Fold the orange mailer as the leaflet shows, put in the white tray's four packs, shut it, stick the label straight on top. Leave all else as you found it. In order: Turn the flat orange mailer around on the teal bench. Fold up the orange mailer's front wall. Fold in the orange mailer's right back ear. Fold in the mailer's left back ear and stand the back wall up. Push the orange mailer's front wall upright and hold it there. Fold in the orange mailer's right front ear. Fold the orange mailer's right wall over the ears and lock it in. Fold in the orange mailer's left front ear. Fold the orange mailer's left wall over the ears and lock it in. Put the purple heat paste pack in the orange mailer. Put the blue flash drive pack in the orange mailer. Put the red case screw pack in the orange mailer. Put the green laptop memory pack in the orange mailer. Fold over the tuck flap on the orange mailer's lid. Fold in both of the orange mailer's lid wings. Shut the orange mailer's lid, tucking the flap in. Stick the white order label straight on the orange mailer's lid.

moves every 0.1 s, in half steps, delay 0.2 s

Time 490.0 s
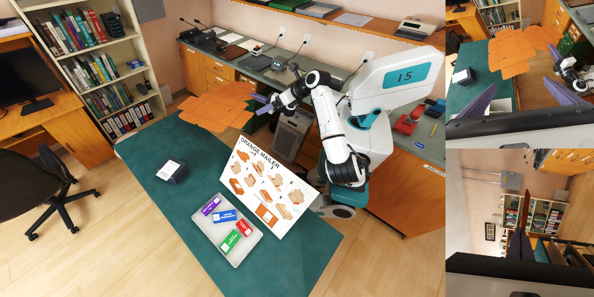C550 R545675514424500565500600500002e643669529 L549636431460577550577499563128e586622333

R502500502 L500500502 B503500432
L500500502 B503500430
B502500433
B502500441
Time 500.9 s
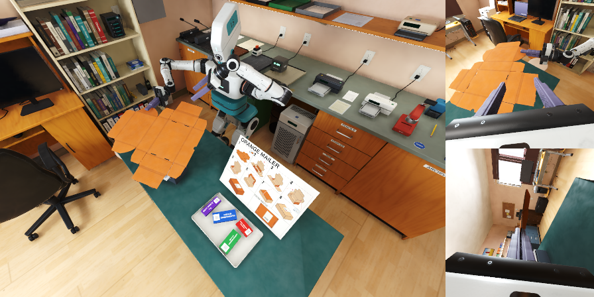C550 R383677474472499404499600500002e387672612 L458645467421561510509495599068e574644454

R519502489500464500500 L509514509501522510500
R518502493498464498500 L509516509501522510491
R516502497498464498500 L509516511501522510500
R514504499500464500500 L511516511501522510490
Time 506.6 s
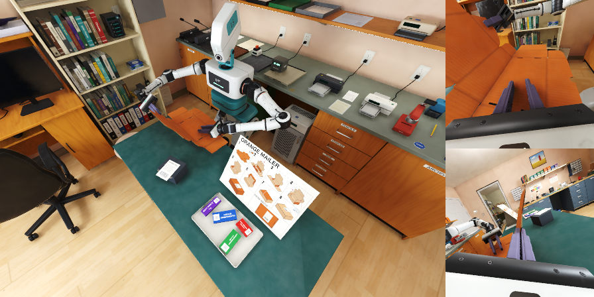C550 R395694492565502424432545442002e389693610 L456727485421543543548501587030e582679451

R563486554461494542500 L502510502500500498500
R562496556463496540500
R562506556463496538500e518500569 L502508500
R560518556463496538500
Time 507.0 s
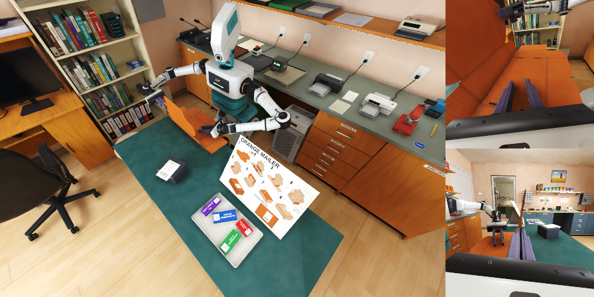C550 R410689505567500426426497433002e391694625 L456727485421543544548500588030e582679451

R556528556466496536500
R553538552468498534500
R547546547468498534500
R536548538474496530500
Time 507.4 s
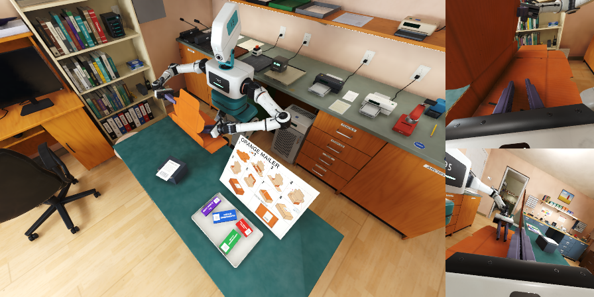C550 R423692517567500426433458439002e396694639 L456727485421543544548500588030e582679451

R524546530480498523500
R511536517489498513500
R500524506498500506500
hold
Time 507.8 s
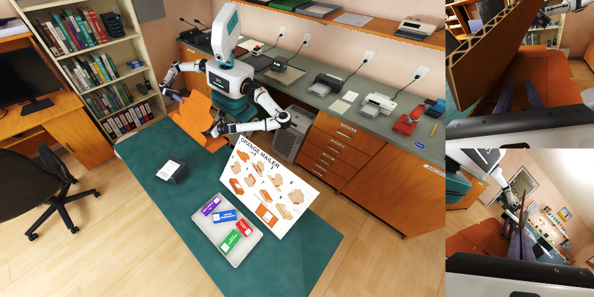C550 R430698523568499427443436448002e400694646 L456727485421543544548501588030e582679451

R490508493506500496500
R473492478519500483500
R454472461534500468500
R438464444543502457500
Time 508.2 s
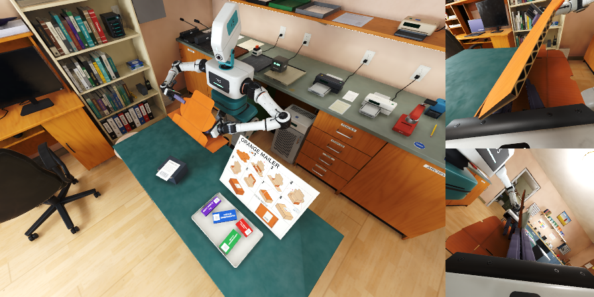C550 R429698523569499428442439446002e399694644 L456727485421543543548500588030e582679451

R424466433549502451500e468498432
R419478427551502449500e467494418
R415490424552504447500e472494414
R419504427549504449500e478494412
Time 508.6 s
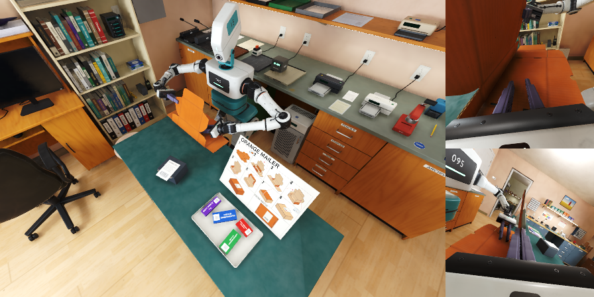C550 R417690512570499428430476433002e392695629 L456727485421543543548500588030e582679451

R424514433547504453500
R439520446539504462500
R456520463528504474540
R475512480517504487540
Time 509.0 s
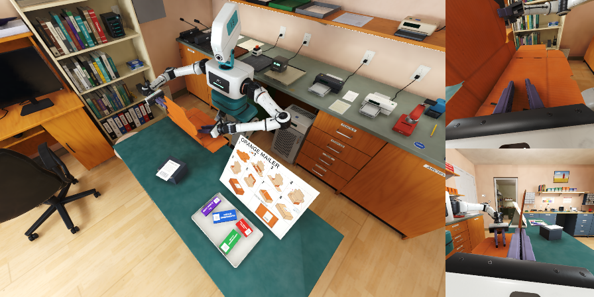C550 R402690497569499428430525433002e389694612 L456727485421543543548500588030e582679451

R490506493506502496540
R496502498502502500536
hold
hold
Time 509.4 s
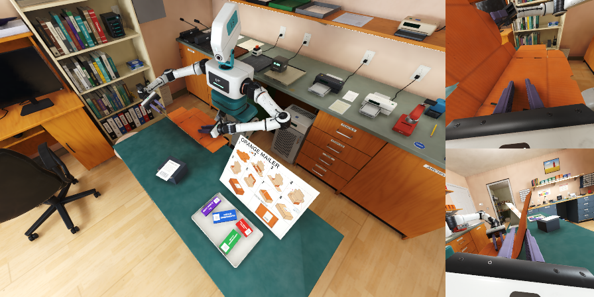C550 R398692494568500427432537437042e389693609 L456727485421543544548500588030e582679451

R496500504
R474500526
R451500549
R442502560
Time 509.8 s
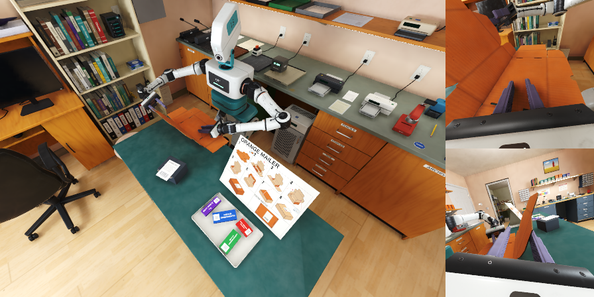C550 R397692495568500427432538437050e389693610 L456727485421543544548500588030e582679451

R446502559498498500500 L502506500
R468500536 L502492500
R489500511 L502470500
L500442498
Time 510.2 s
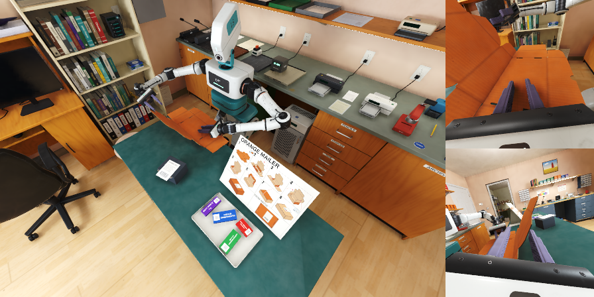C550 R385692507568500427432537437050e389692613 L456727485421543544548500588030e582679451

Re500502498 L500424500e508470505
Re498494500 L500418502
L500420500
L500438500
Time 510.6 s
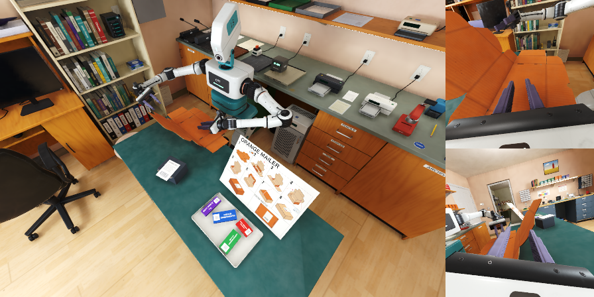C550 R385692507568500427432537436050e389692613 L456714485421544543548500588030e584673452

L498460500
L498482500
L500494500
hold
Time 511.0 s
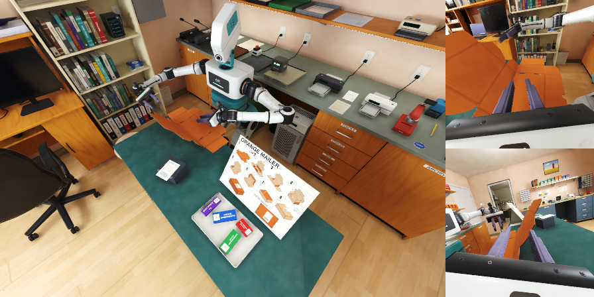C550 R385692507568500427432537436050e388692613 L456702485421544543548500588030e584671452

hold
R519510511500504504500 L502502502490508499500
R540522527497508510488 L504504502478520499500
R561532542493514516500 L506506500468530498500
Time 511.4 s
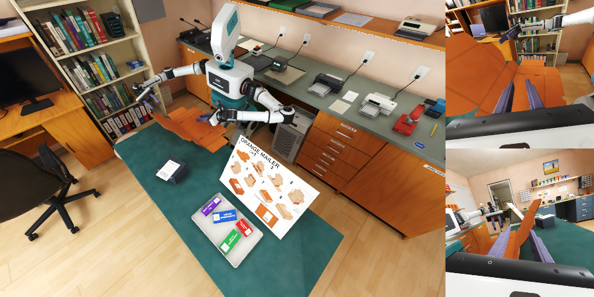C550 R387693508568500426431536437050e389692616 L456702485422545544550502586030e584671452

R579538551491518519467 L508508499460538495511
R588542558493518522500 L510508499456544495500
R590542562492518524460 L510508499454546497528
R590544562490518523479 L510510495456546497500e451472487
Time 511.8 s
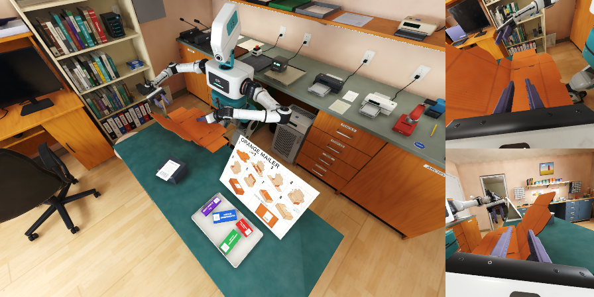C550 R405702520556506417418521446010e396690641 L458704485439562549575525561030e576668448

R590544560492518524500 L511508493456548495539e447468488
R583540556495516522500 L511506491456548495500e444466492
R573534549495512518500 L511506491458548495519
R558524538495508516500 L511506489460550493500
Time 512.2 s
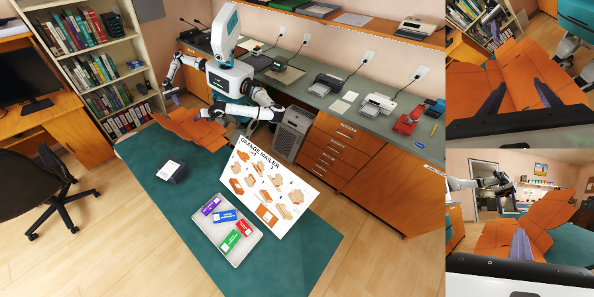C550 R423711533542509410409504458000e407676660 L461705484458579544591537520086e564662446

R542518529495506512500 L511506487460550491514
R523512518498504506500 L511504485460550491500
L509502485460550491500
R502500500 L509502483463550490500e445464510
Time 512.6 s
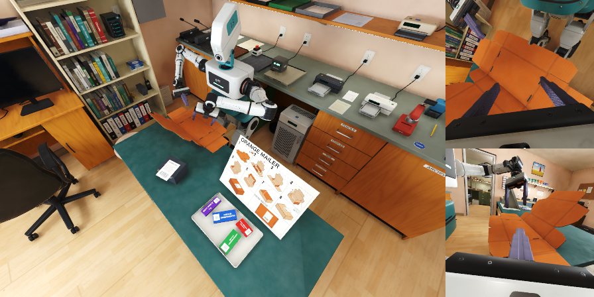C550 R431714538537510407407497463000e412668664 L463706481476591533592532480110e552656446

L509500481463550488500
L507498480467546488500
L507498482471540488500
L505498486477530490500
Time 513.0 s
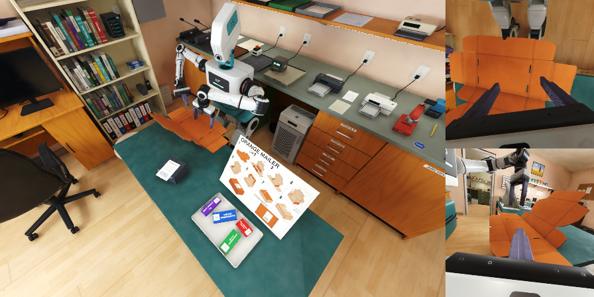C550 R431714538537510408407497462000e412668664 L465706477493599513579514440110e541649448

L503498490483522491500
L502500494490512495500
L500500498
L500500500500500500500
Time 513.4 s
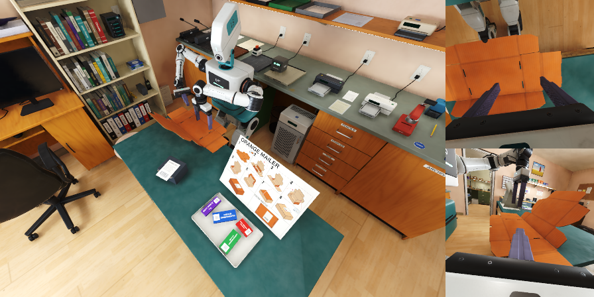C550 R431714538537510408407497462000e412668664 L466706475500600500568500426110e536646450

hold
L500500500
B492500500
B477500502
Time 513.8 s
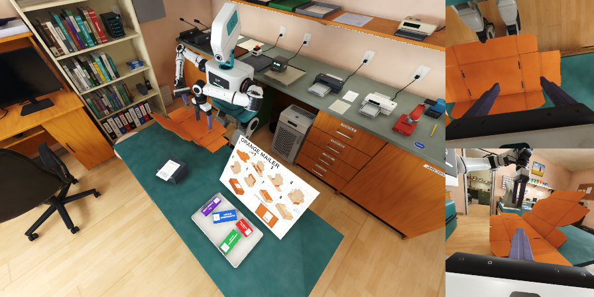C550 R431714538537510408407497462000e412668664 L466706475500600500567500426110e536646450

B461500503
B452500503
B451500503
B459500503
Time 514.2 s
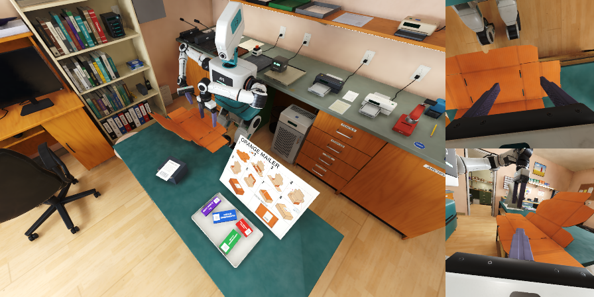C550 R443714549538510408408497461000e422668674 L479706486500600500568500427110e547646460

B473500502
B489500501
hold
hold
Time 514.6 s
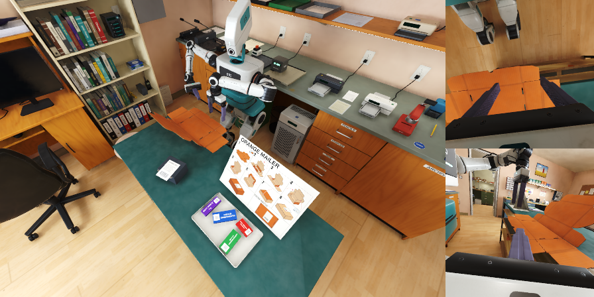C550 R451714556538510408408496461000e431668682 L487706494500600500569500427110e557646469

hold
hold
hold
R500502498 L496502500
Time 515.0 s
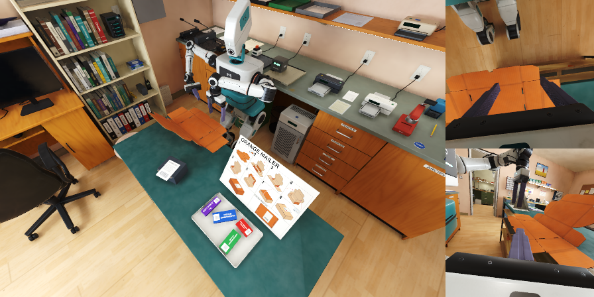C550 R450714556538510408408497461000e430668682 L486706493500600500569500427110e557646469

R500512494498500498500 L474506502502500506500
R503528488496500498500 L443510506503500512500
R524552477 L411518508505500516500
R546570467 L387522511507500520500
R557578462502500502500 L377512510
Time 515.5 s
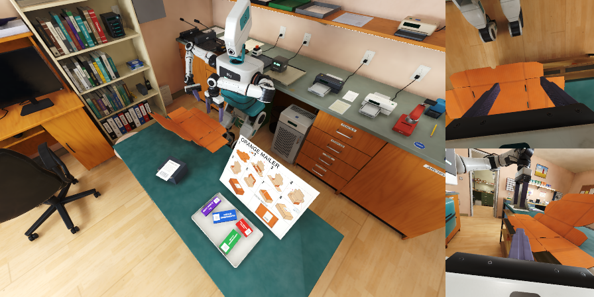C550 R453720553539508408408497461000e427675679 L475708494493600502568507427110e551648469

R553576461504500502500 L381498508e401498542
R532554472504500502500 L395484507496500496500
R511528481 L412474504493500488500
R501512488 L434488504493500486500
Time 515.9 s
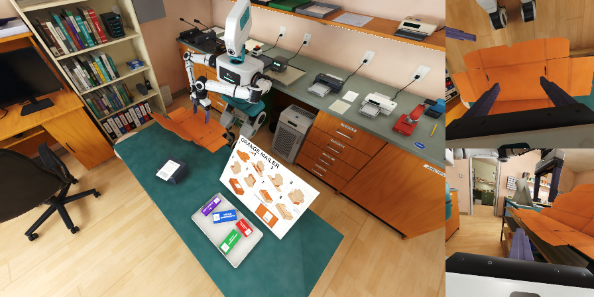C550 R463734546539509408408497461000e422692671 L452709496488599504568511427110e530649478

R500504494 L462520504495500486500
L486552499497500492500
L496574498498500498500
L498578498
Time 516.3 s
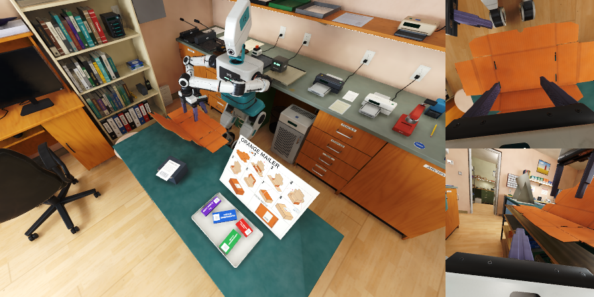C550 R463737543538510408408496461000e422694669 L440710497500600501568501427110e515652489

L498564500
R495500486 L500548500
R489500459e495532478 L502538500
R484500441e494546466 L500532500
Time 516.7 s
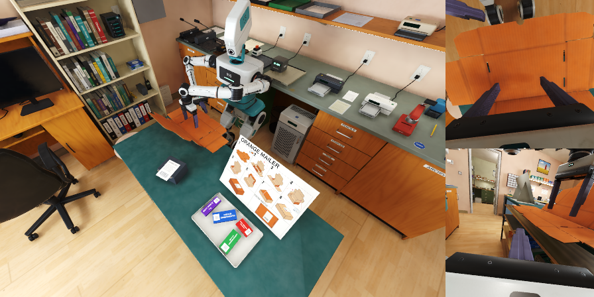C550 R463737543538510408408496461000e422695669 L440725496500600500568500427110e515658487

R480500437e491542459 L500530500
R483500451 L500520500
R492500475 L500520500
hold
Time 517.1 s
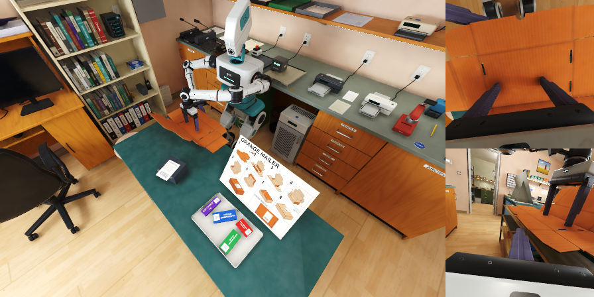C550 R460736531539510408408496461000e420703661 L440730496500600500569500427110e515660486

hold
R498502500
hold
hold
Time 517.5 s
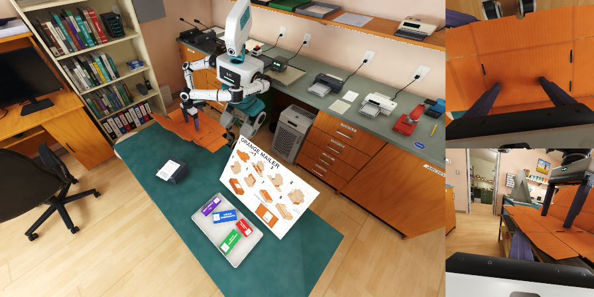C550 R459737530539510408408496461000e420703660 L440730496500600500569500427110e515660486

R496502498
hold
R496502498
hold
hold
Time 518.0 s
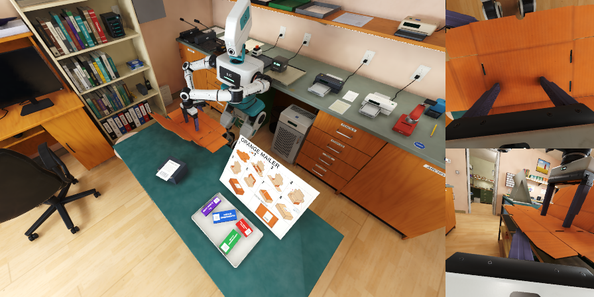C550 R459737529538510408408496461000e419703660 L440730496500600500569500427110e515660486

R502478500
R504456502502500500500
R500452500508500507500
R498456496511500511500
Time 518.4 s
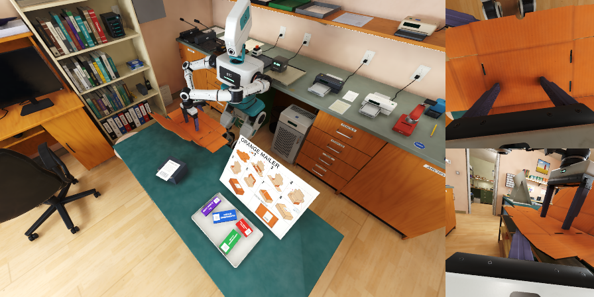C550 R459732530538511408408496461000e419701661 L440730496500600500569500427110e515660486

R497458492511500511500
R493466489509498511500
R489470487509498509500
R485474487509498509500
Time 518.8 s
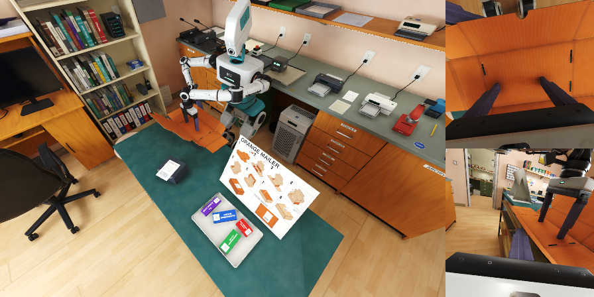C550 R459724529537521410409492460000e414689659 L440730496500600500568500427110e515660486

R483476485508494507500
R479476481508486505500e482436467
R475476476510482503500
R473480476512480501500
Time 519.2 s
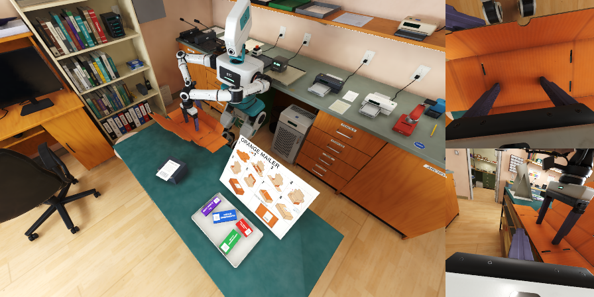C550 R455720526541529413411491455000e410675653 L440730496500600500569500427110e515660486

R470482472512478501500
R464486466512478503500
R462494463510486505500
R464500464508496507500
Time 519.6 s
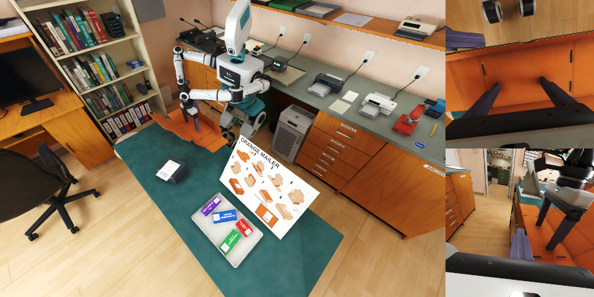C550 R450717521554538425420496440000e408663641 L440730496500600500569500427110e515660486

R468506468
R472506474500504504500
R479506483
R487502489
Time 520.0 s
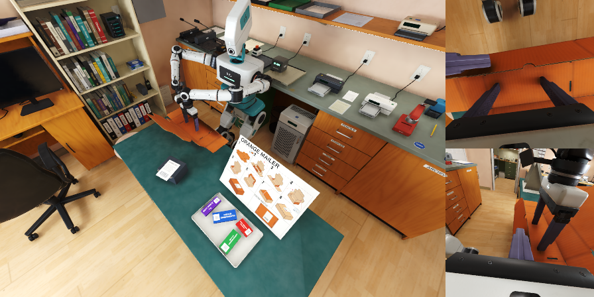C550 R445718516555543429422497437000e407660633 L440730496499600500569500427109e515660486

R504494504496502498500
R523488524492504495500
R540496537484514495500
R545510541478526495500
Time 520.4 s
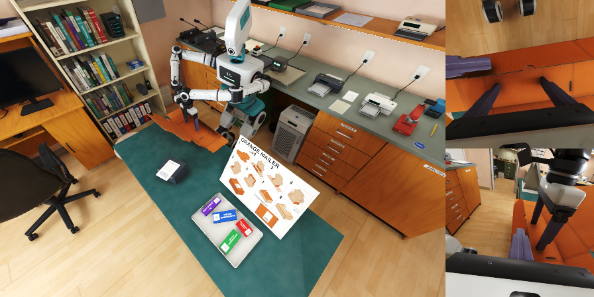C550 R447716518555541427421496438000e407661637 L440730496499600500569500427109e515660486

R536516532482526495500
R521516521488516497500
R513518513492510497500
R511518511492508495500
